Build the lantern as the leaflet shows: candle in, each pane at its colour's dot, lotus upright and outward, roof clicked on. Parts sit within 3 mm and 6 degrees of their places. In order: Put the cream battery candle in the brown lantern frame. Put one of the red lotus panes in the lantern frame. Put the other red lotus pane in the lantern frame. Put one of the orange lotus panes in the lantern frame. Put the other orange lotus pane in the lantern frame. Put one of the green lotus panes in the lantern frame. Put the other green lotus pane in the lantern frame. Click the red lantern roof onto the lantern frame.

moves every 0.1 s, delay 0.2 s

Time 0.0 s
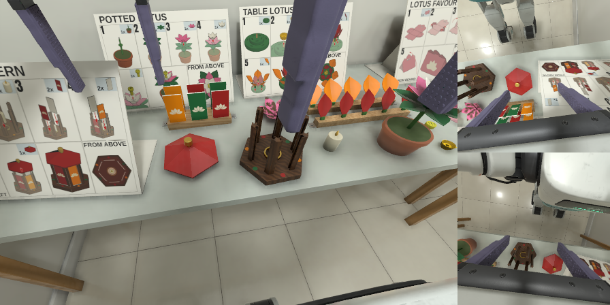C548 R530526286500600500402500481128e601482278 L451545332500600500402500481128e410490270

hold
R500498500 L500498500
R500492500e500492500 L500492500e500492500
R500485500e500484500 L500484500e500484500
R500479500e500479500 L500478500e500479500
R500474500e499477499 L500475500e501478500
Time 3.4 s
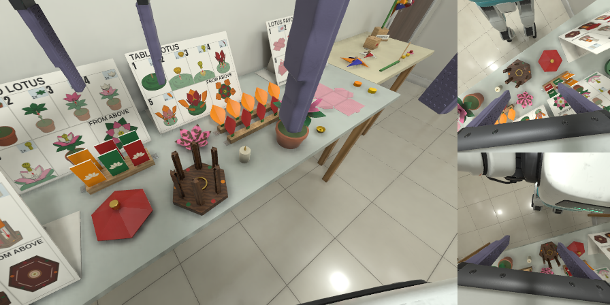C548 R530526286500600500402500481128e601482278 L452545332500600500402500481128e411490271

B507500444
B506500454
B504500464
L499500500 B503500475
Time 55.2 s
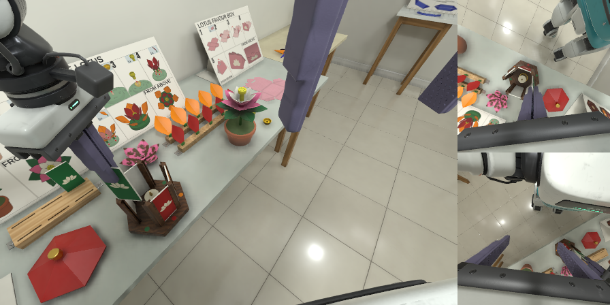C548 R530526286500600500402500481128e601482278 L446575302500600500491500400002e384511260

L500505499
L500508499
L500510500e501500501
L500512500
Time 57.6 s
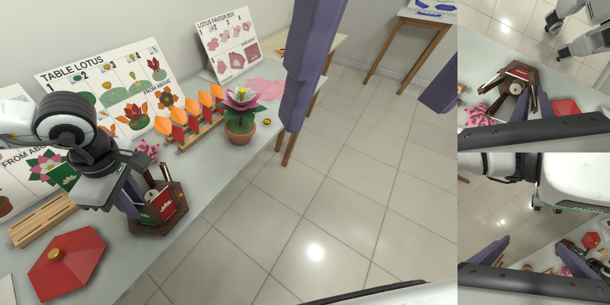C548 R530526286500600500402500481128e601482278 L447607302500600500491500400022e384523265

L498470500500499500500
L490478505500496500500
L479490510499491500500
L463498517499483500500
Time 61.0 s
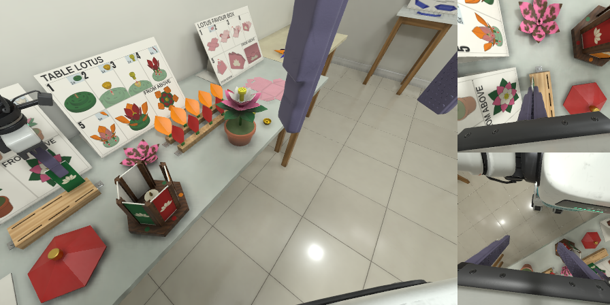C548 R530526286500600500402500481128e601482278 L383612330500600500578500437002e377529257

L500469500
L500451500
L501440500
L501439499
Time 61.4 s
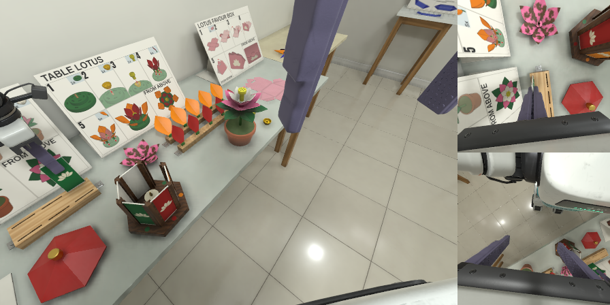C548 R530526286500600500402500481128e601482278 L383599330500600501578500437002e377525255

L502450499499498500500
L505466500499494500500
L516483500499484501500
L528494500500474500500e505490503
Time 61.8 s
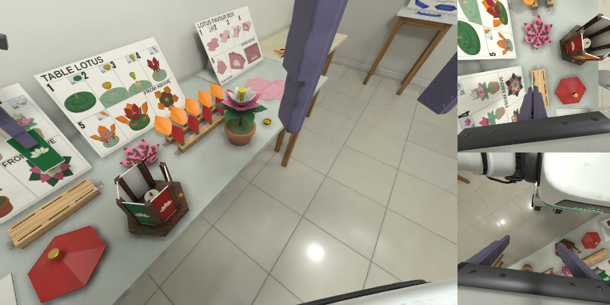C548 R530526286500600500402500481128e601482278 L383579330500600501580500439002e378517255

L538499501500466500500
L544500501500459500500
L546500500500457500500
L546500500500457499500
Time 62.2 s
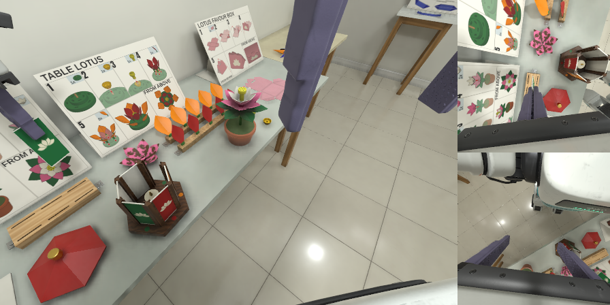C548 R530526286500600500402500481128e601482278 L397575330500600500598500478002e381513258

L546500500500456499500
L546500500500456499500e515488512
L546500500501456499500
L546500500500456500500
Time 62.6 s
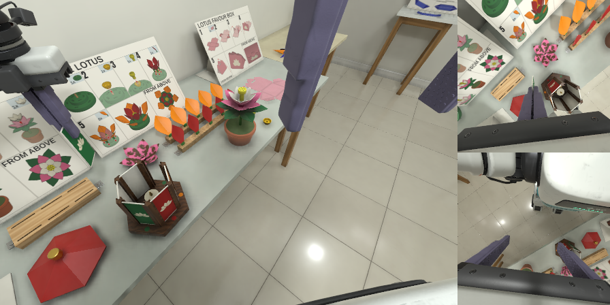C548 R530526286500600500402500481128e601482278 L417575331500600500590500543002e387509263

L546500500500457500500
L545500500500458499500
L538500500500463499500
L530500500500471499500
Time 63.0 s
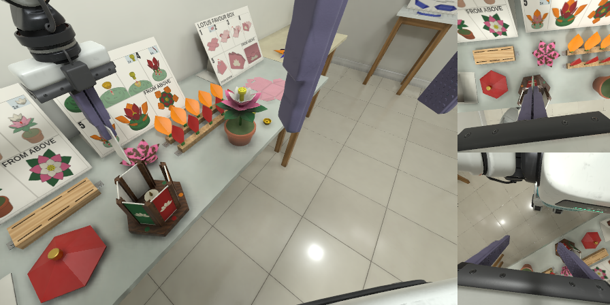C548 R530526286500600500402500481128e601482278 L440576331500600500538500592002e396504270

L518500500500482500500
L507500500500492500500
hold
L500500500
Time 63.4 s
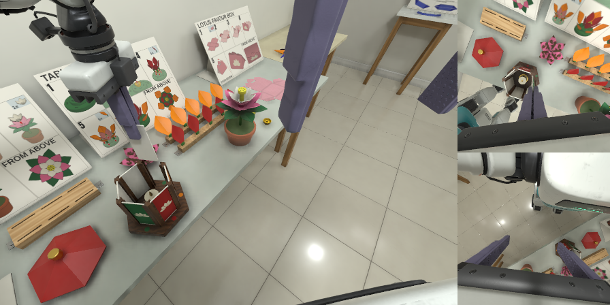C548 R530526286500600500402500481128e601482278 L449576331499600500510500600002e401502273

hold
hold
L499501500
L499502501500499500500
L499504501
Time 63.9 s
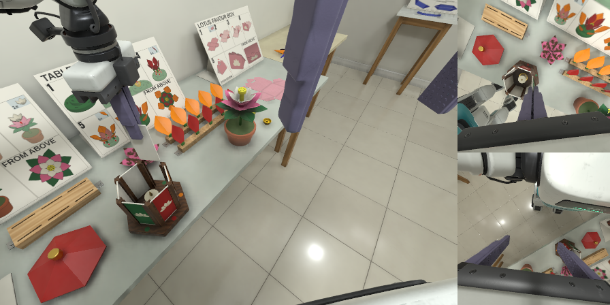C548 R530526286500600500402500481128e601482278 L449576331500600500509500600002e401503273

L499507500
L500510500
L500512500
L500516500
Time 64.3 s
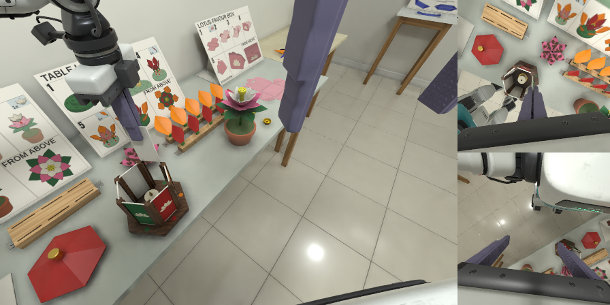C548 R530526286500600500402500481128e601482278 L448578331500600500508500600002e401504273

L500521500e499505502
L500528500
L500534500
L500537500
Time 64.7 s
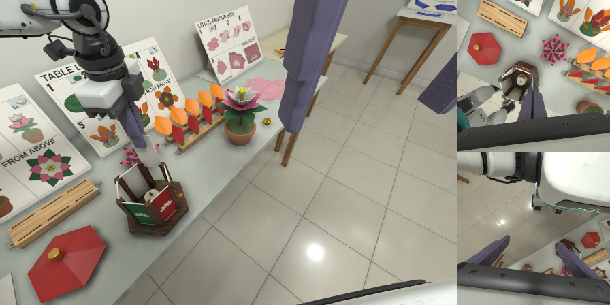C548 R530526286500600500402500481128e601482278 L448586331500600500508500600002e401507275

L500536500
L500532500
L500526500
L500517500
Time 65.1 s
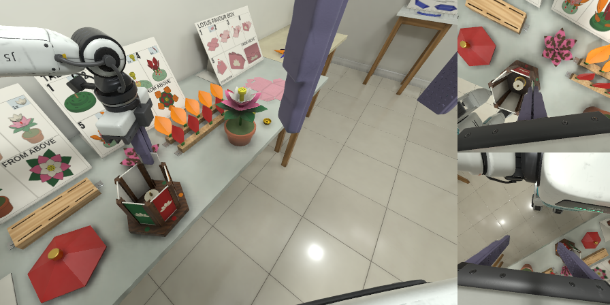C548 R530526286500600500402500481128e601482278 L448602331500600500508500600002e401514277

L500509500
L500503500
hold
hold
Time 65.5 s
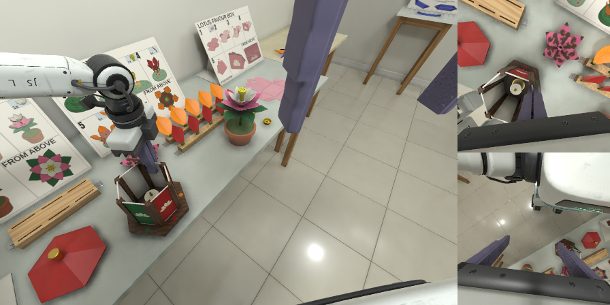C548 R530526286500600500402500481128e601482278 L448609331500600500508500600002e401516278

L500500500500500500520
hold
hold
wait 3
L500496500
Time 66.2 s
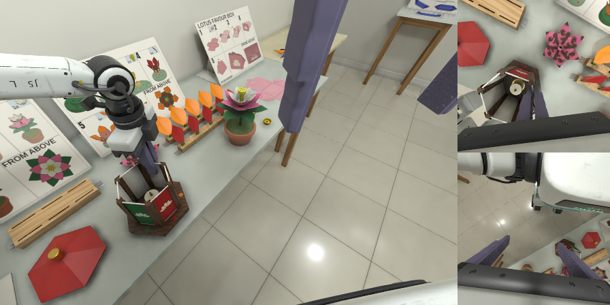C548 R530526286500600500402500481128e601482278 L448609331500600500508500600022e401516278

L500490500
L500480500500500500524
L500470500
L496472496500501500500
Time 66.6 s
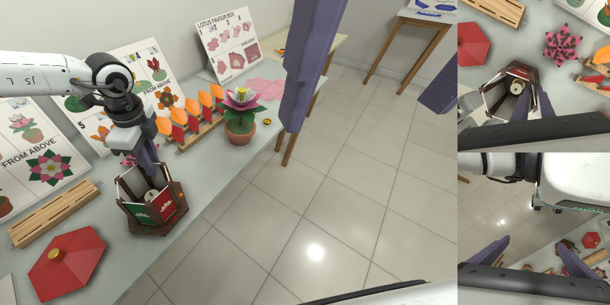C548 R530526286500600500402500481128e601482278 L448606331500600500508500600032e401514277

L489484488500503500500
L478495477500505500500
L467499464499508500500e465496467
L459500454499510499500e459498456
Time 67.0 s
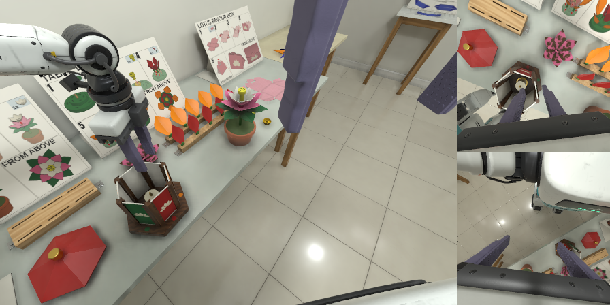C548 R530526286500600500402500481128e601482278 L445596327500600501511499599046e394510271

L456500450499510500500
L455500449499511500500
L454501449499511500500
L454502449499511500500
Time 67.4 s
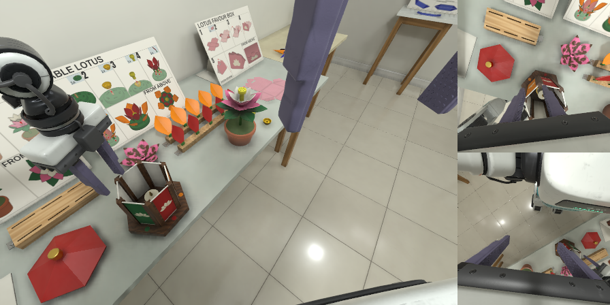C548 R530526286500600500402500481128e601482278 L427596307500600501526499597046e376512249

L455504449499511501500
L461512456499509501500
L471523467498507501500
L482527480498504501500
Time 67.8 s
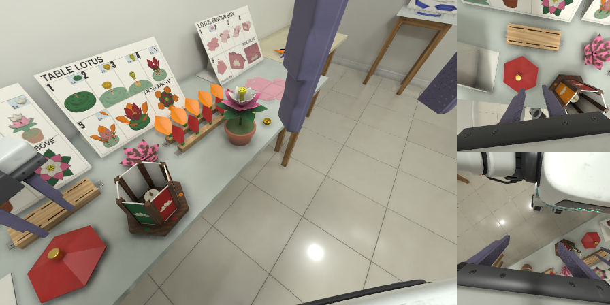C548 R530526286500600500402500481128e601482278 L408597285501600501541498591046e366526219

L492523491
L497515497
L499507500
hold
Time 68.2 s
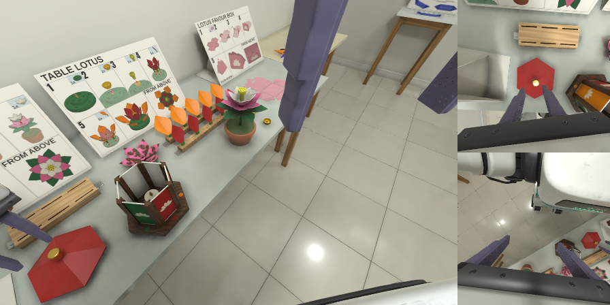C548 R530526286500600500402500481128e601482278 L402608278501600500546500589046e365531213

hold
hold
L500500501
L500502503500501500490
L501509505e499502507
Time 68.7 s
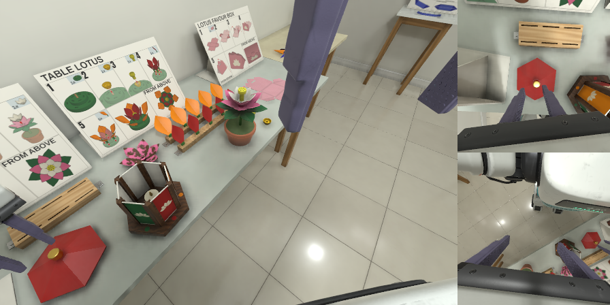C548 R530526286500600500402500481128e601482278 L402608278500600500546500589046e365531213

L501516506501500501500
L500524504
L500528502
L500524501
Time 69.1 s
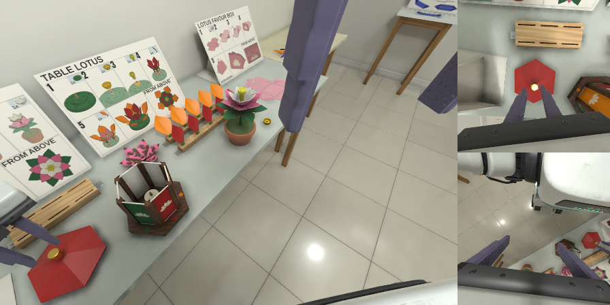C548 R530526286500600500402500481128e601482278 L402615280500600500546500589036e365532217

L500516500
L500508500
L500503500500500500464
hold
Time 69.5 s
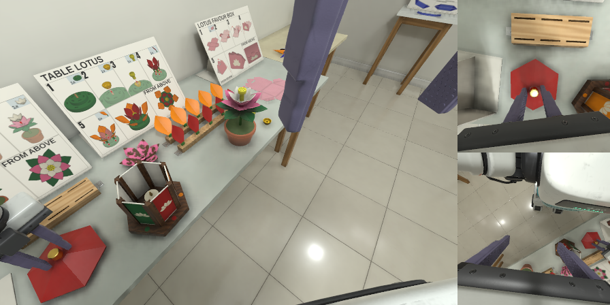C548 R530526286500600500402500481128e601482278 L402623280500600500546500589036e365532219

hold
hold
hold
hold
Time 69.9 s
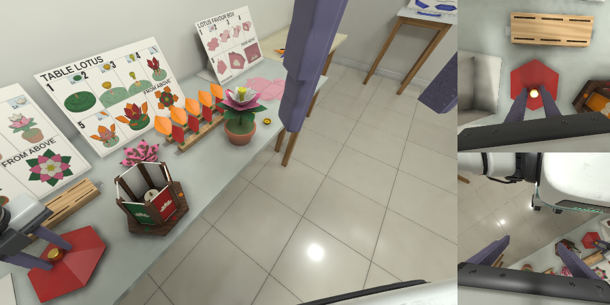C548 R530526286500600500402500481128e601482278 L402623280500600500546500589022e365532219

L500499500
L500494500
L500486500
L500469500
L500452500
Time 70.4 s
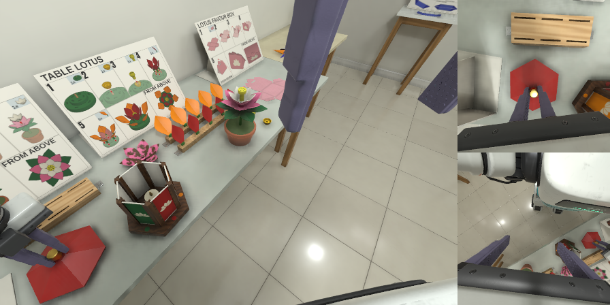C548 R530526286500600500402500481128e601482278 L402621280500600500546500589021e365532218

L501440500
L502437501
L507446505499502500500
L515460512499505500500
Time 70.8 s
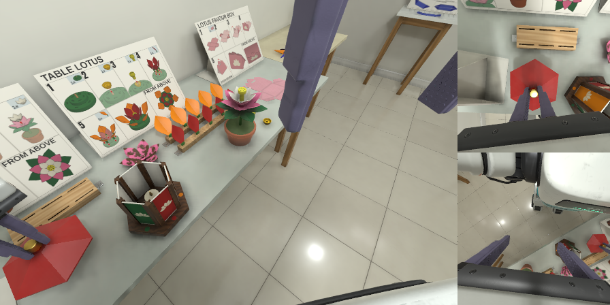C548 R530526286500600500402500481128e601482278 L402596280500600501546499589021e365530215

L530477523499509500500
L543491534500512500500
L550498540500514500500e520472561
L553500541500515499500e527475561
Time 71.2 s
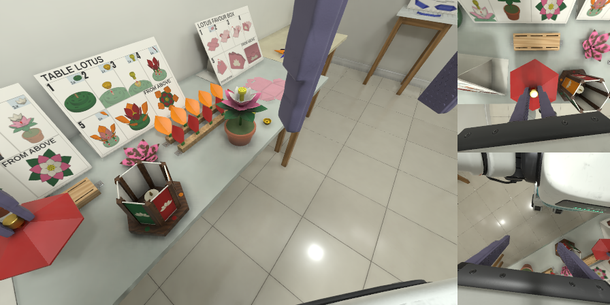C548 R530526286500600500402500481128e601482278 L412584288499600500555500584021e368521232

L554500541501516499500
L553500541501515499500
L546500535501513499500
L535500527501510499500
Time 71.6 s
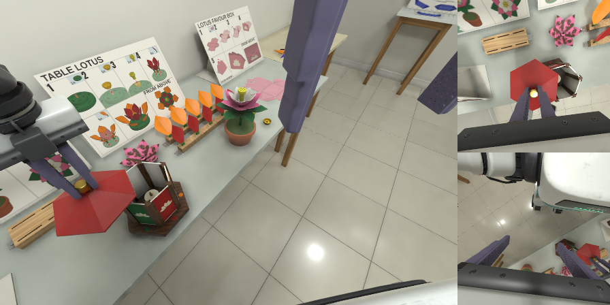C548 R530526286500600500402500481128e601482278 L435584306499600499573501569021e382512259

L520500517502506499500
L507500507
L501500502
L500500501500500500500
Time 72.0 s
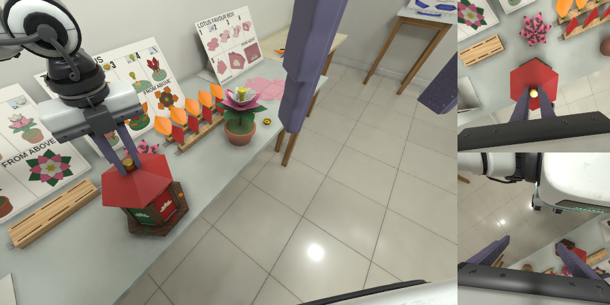C548 R530526286500600500402500481128e601482278 L447584316500600500581500559021e390512268

hold
hold
hold
L499501500
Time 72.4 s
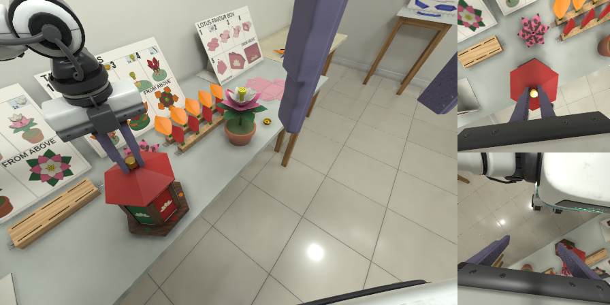C548 R530526286500600500402500481128e601482278 L448584316500600500581500559021e390512268

L499503500
L499504500
L499505501
L500505501500501500500
L500505500
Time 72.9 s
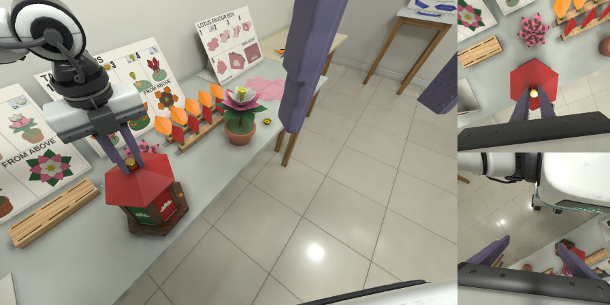C548 R530526286500600500402500481128e601482278 L447586316500600500581500559021e390513268

L500505500500500500500
L500506500
L500506500
L500505500
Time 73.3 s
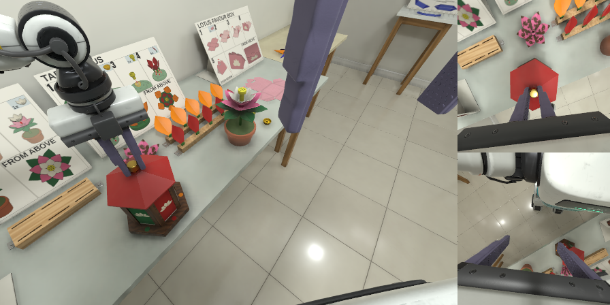C548 R530526286500600500402500481128e601482278 L447588316500600500581500559021e390514268

L500505499
L500506499
L500507499
L500510499
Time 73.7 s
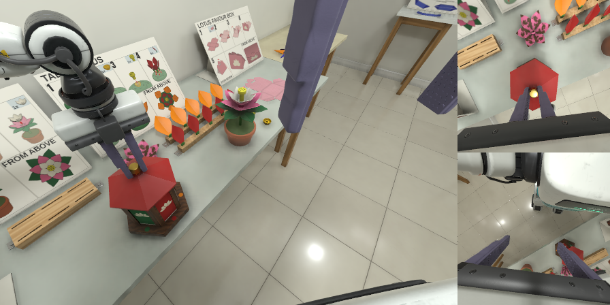C548 R530526286500600500402500481128e601482278 L447590317500600500581500559021e390515269

L499512499
L499514499
L499515499
hold
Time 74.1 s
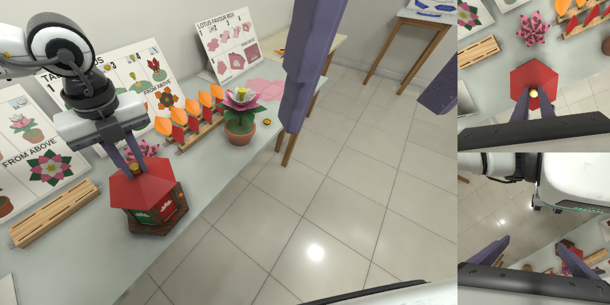C548 R530526286500600500402500481128e601482279 L447590317500600501581500559021e390515269

L499501501500500500500
L499501500499500500500
hold
hold
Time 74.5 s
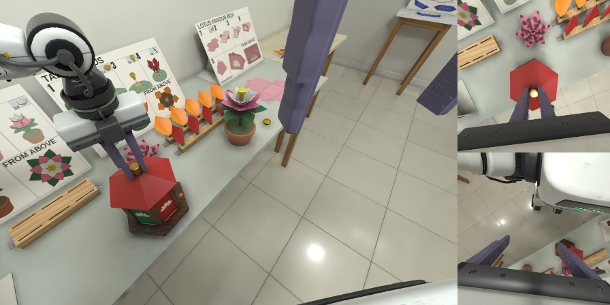C548 R530526286500600500402500481128e601482278 L447590317500600500581500559021e390515268

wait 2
L499500499
hold
L499498499
L499497499
L500496499
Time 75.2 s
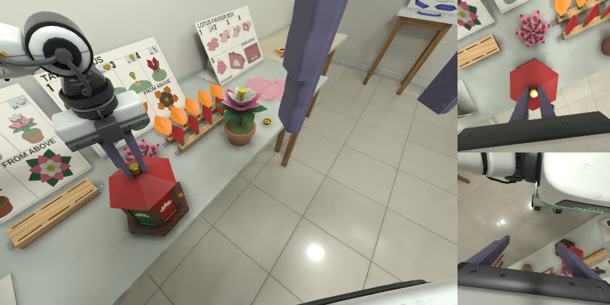C548 R530526286500600500402500481128e601482278 L447590317500600500581500559021e389515268

hold
L501496501
hold
hold
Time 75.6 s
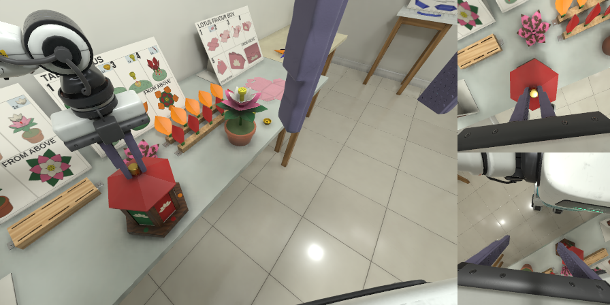C548 R530526286500600500402500481128e601482278 L447590316500600500581500559021e390514269

hold
L500499500
L500500500
L500501499
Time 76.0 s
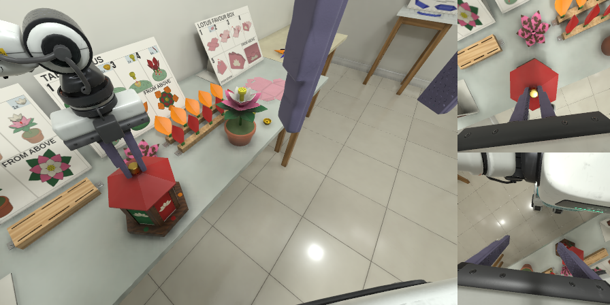C548 R530526286500600500402500481128e601482278 L447589316500600500581500559021e390514268

L500502499
L500501500
L500501500500500500525
hold
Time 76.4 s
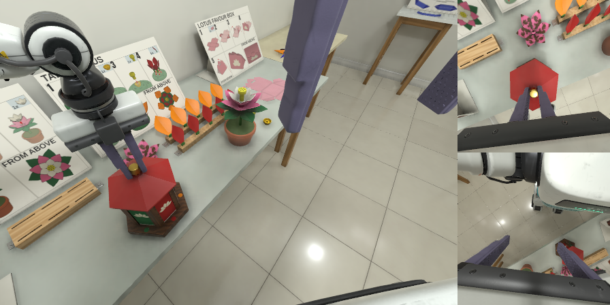C548 R530526286500600500402500481128e601482278 L447590316500600500581500559021e389515269

hold
hold
L500500500
L500495500
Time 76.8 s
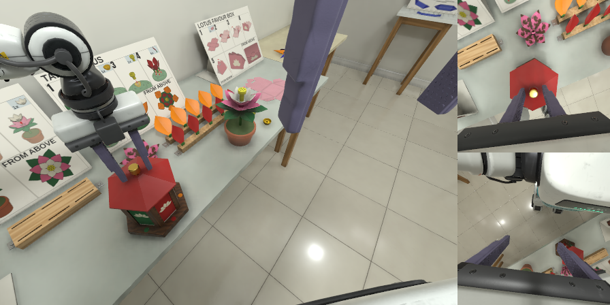C548 R530526286500600500402500481128e601482278 L447590316500600500581500559046e389515268

L500486500
L500469500
L498456499
L490456496
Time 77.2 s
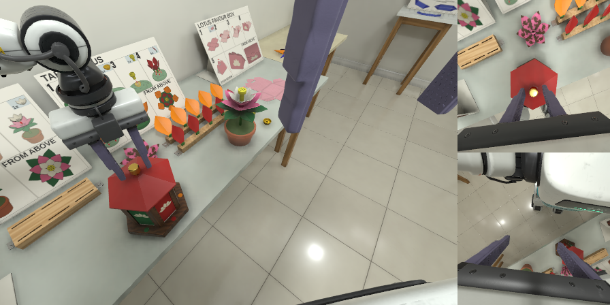C548 R530526286500600500402500481128e601482278 L447586316500600500581500559046e390512268

L479465492
L462480486
L450493481e471505465
L453499482e474507466
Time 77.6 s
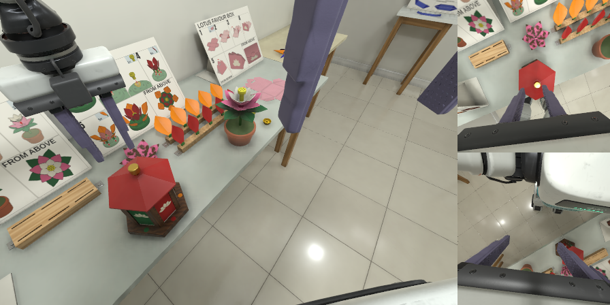C548 R530526286500600500402500481128e601482278 L440569314500600501581499559046e384508260

L464501487
L480501493
L493500497
hold
